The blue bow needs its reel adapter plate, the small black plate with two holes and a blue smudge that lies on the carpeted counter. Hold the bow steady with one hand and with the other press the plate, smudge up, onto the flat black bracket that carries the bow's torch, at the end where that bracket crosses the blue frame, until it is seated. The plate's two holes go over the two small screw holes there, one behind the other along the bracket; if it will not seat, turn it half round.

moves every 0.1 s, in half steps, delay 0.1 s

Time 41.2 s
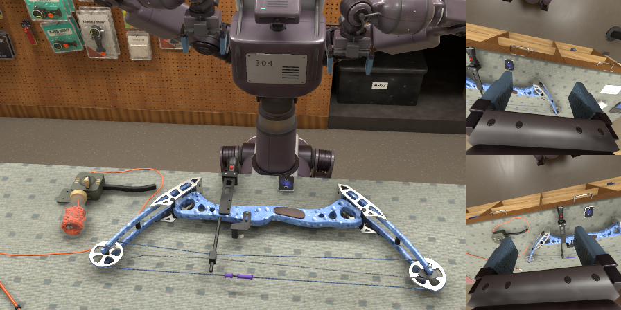C540 R469695594500600500599500488094e398666641 L570710585501600500599499489094e651681607

hold
R507508495 L497504492500498500500
R517520488 L491512480502492499500
R530536477 L482524460504484501500
R543552466 L473536442506476500500
R555566458e538490444 L468544426509468501500
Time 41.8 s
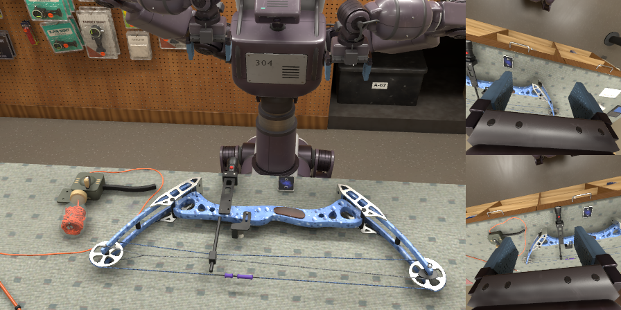C540 R473701591500600500599500488094e400665638 L567713579501600503600500497094e649681603

R563572455e546490437 L463548420509460501500
R566576454e554494430 L460550416510456503500
R566578452e553502428 L460552415512452504500
R565576450e557508427 L460552415512448504500
R566576452e562512428 L460552415511446507500
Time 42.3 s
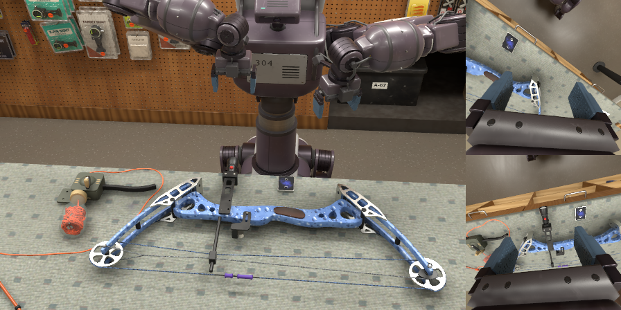C540 R490721579500600501599500488094e413664620 L557726557496599512593499536094e638685589

R566576454e564516429 L460548415509446507500
R566576454e567522430 L458548415510446509500
R566576452e568526434 L457550413510446509500
R565578450e571532435 L456554411508448510500
R563580450e571536441 L457554413506450511500
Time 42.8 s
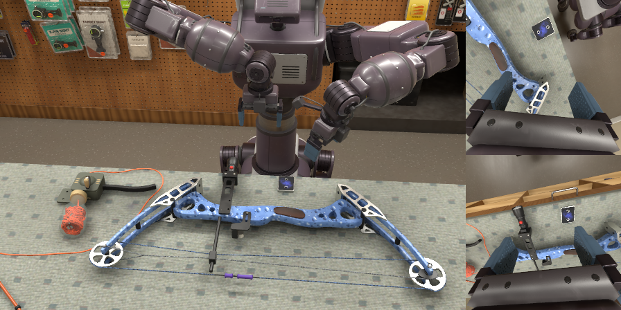C540 R508742566500600501599501488094e430669601 L546740534482597516564499576094e626691577

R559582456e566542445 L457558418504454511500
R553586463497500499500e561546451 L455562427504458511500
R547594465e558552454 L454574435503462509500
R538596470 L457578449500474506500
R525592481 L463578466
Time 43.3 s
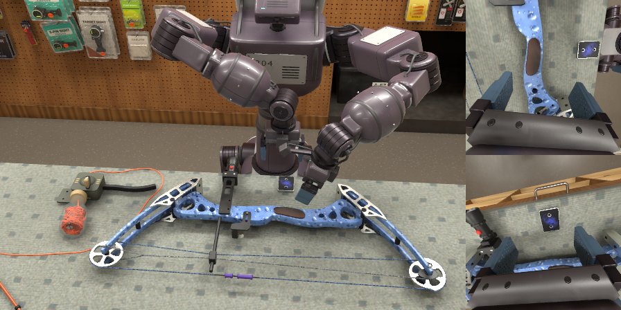C540 R522766555500600500599500488094e448681587 L534758514468594511531499595094e613702568

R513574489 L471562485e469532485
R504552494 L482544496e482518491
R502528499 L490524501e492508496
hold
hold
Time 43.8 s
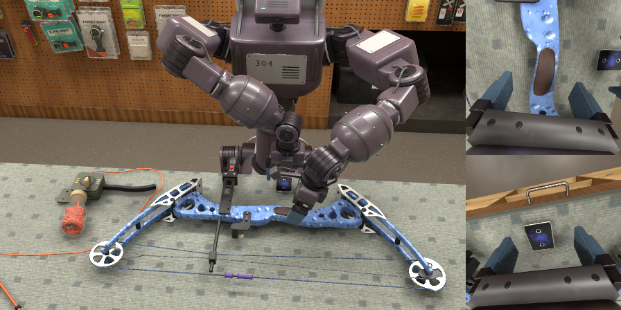C540 R525781553500600500599500488094e455692581 L529771511468594510529500596094e606710564

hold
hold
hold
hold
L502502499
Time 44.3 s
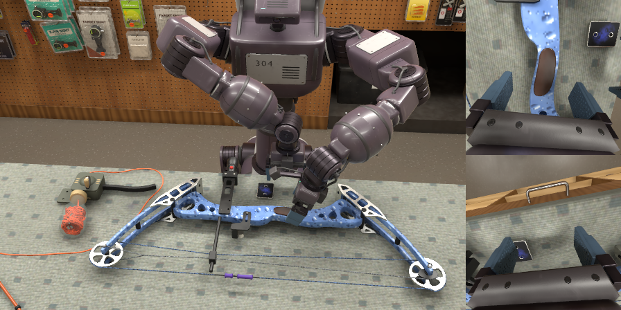C540 R525781553500600500599500488094e455692581 L529770511468594510529500596094e606710564

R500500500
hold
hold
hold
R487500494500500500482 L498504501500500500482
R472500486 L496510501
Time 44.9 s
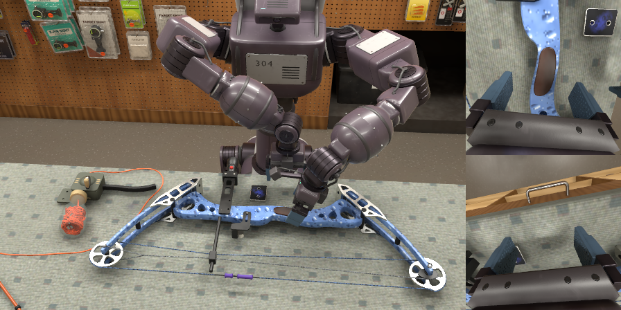C540 R525781553500600500599500488094e455692580 L529771511468594510529500596094e606710564

R452500477 L494520502
R436500467e455500509 L495524504
R425500461 L493528505
R425500461 L491530503
R443516471 L491530503
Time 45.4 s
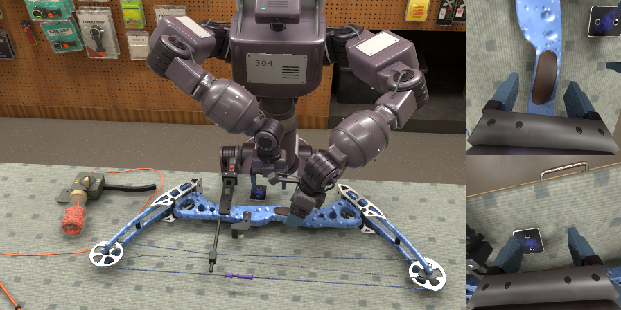C540 R509781545500600500599500488076e444692582 L528777512468594509529500596076e605712563

R466530482 L490524501
R487530494 L494516502
R497522499 L497512503
R500512500
hold
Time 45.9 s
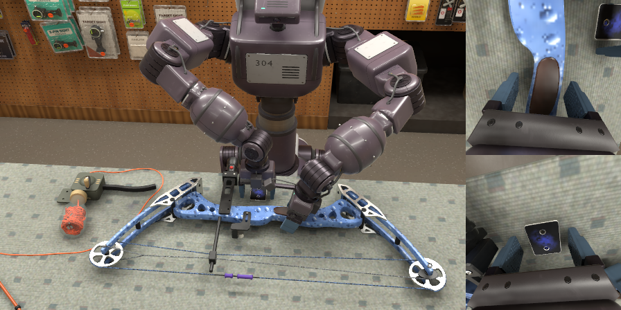C540 R503787542500600500599500488076e439697582 L526782513468594510529500596076e604716562

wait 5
L500498500
hold
hold
hold
R500500500500500500460 L500500500500500500460
R500500500500500500460 L500500500500500500460
R500500500500500500460 L500500500500500500460
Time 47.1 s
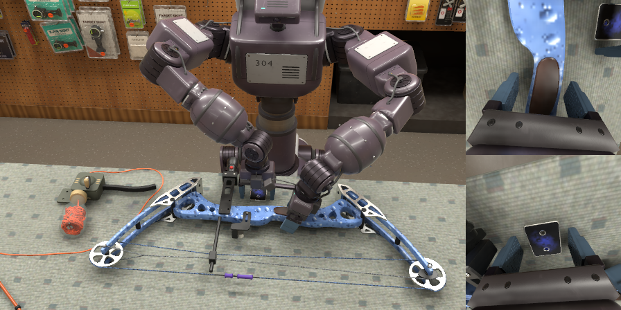C540 R503787542500600500599500488076e439697582 L526782513468594510529500596076e604716562

hold
L500500500500500500460
R500500500500500500460 L500500500500500500460
R500500500500500500460 L500500500500500500490
R500500500500500500490 L500500500500500500490
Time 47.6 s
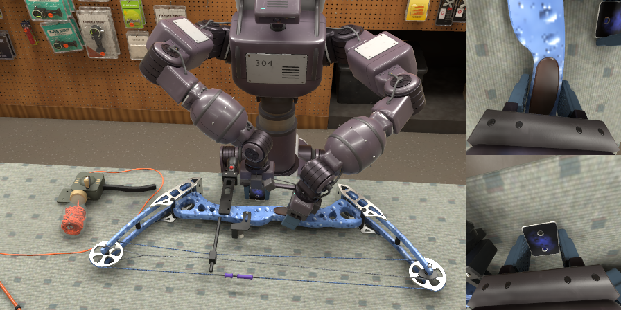C540 R503787542500600500599500488047e439697582 L526782513468594510529500596046e604716562

R500500500500500500490 L500500500500500500490
R500500500500500500490
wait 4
R500484500
R500462500e497476510
R500434500e495460517
R496416499e488456521
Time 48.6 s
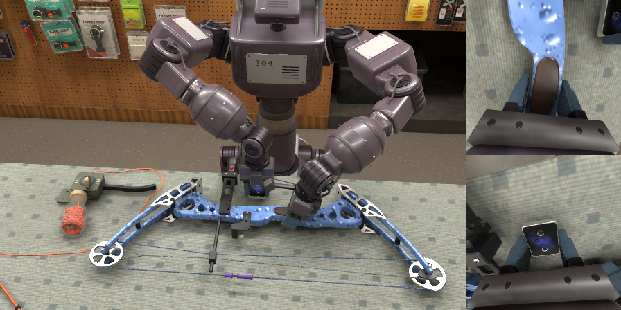C540 R503781542500600500599500488047e439695583 L526782513468594510529500596046e604716563

R474412486e473462526
R450422471e465472527
R429450453e462492519
R421482438e468514507
R434506428e487530492
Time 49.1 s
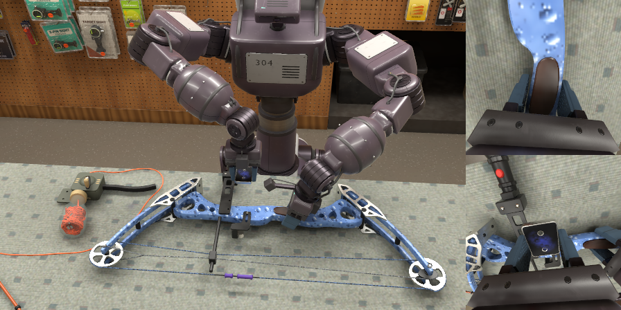C540 R491763534500600500599500488047e432687589 L526782513468594510529500596046e604716563

R455514425500498500500e507532483
R479516440
R490514459
R497506480
hold
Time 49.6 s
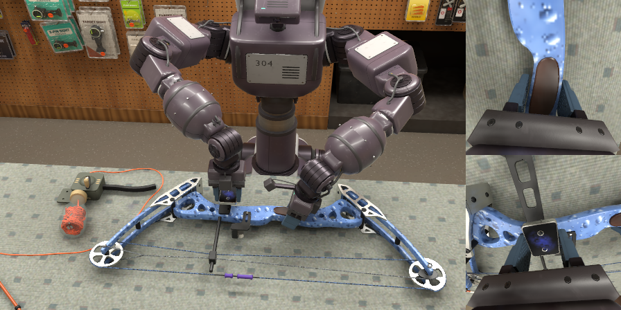C540 R482766519500600500599500489047e432694586 L526782513468594509529500596046e604716563

hold
hold
R500514500500502500500
R501528502
R499532504
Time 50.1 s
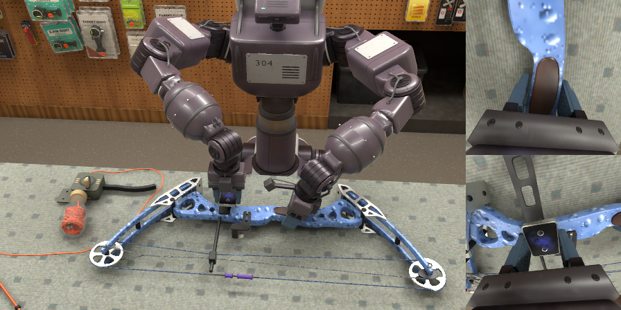C540 R482768519500600500599500488047e432695585 L526782513468594509529500596046e604716563

R499528503
R500522500
R502516499
R500514500
R500516500
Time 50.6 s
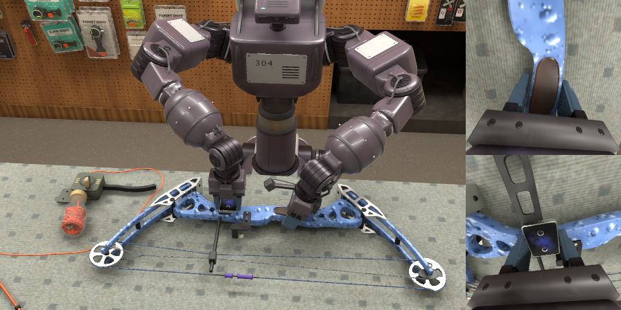C540 R482774519500600500599500488047e432698584 L526782513468594509529500596046e604716563

R500518500
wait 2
R500512500500500500540 L500500500500500500540
R500506500500500500540 L500500500500500500540
R500506500500500500540 L500500500500500500540
R500504500500500500540 L500500500500500500540
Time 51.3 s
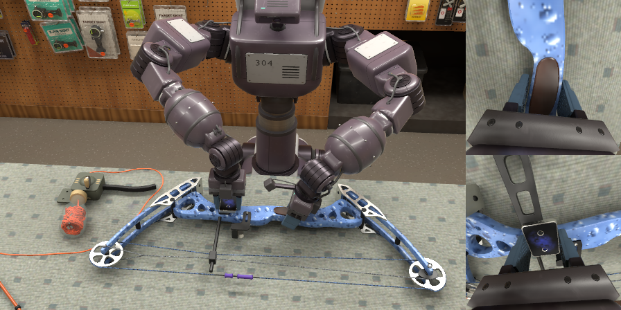C540 R482774519500600500599500488049e432699584 L526782513467594509529500596047e604716562

R500498500500500500530 L500496500500500500533
hold
hold
hold
hold
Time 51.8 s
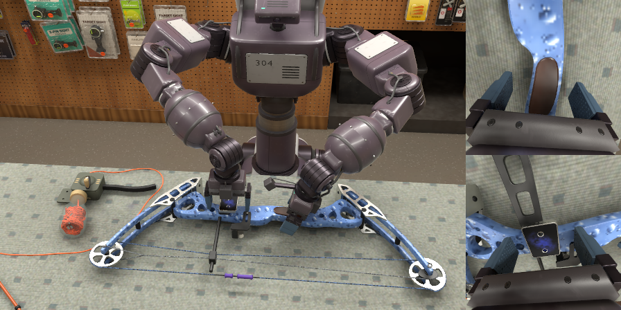C540 R482774519500600500599500488093e432699584 L526781513468594509529500596094e604716563

R500496500 L502498499
R500482500 L506486498
R500466500 L511470496
R500442500 L520444495
R501422502e501460515 L525426493e518460511
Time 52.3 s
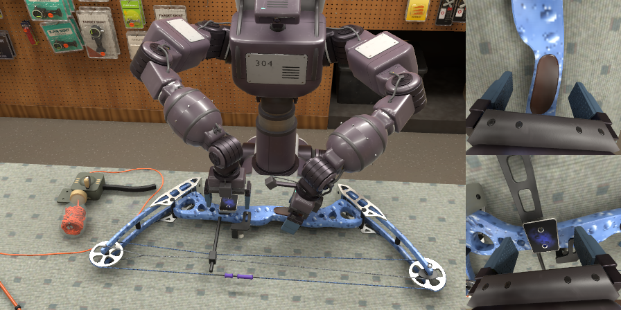C540 R482771519500600500599500488093e432697585 L527778512468594510529500596094e605714563

R500414500e503456516 L527420493e517456513
R498422501e503462516 L527426493e515464512
R500440500 L521444493e512476509
R500460500 L513462495e506484504
R500482500 L506484498
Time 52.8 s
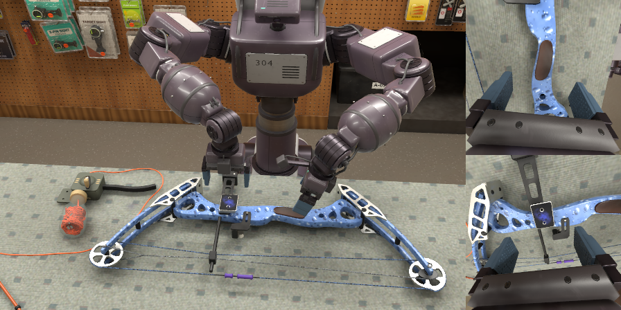C540 R482751519500600500599500488093e432687589 L533759511467594509529500596094e610705566

L501494497
hold
hold
hold
hold
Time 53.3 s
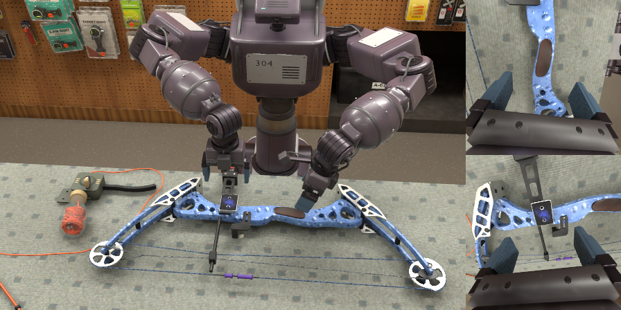C540 R482748519500600500599500488093e432686589 L534757510467594510529500596094e610704566

hold
hold
hold
hold
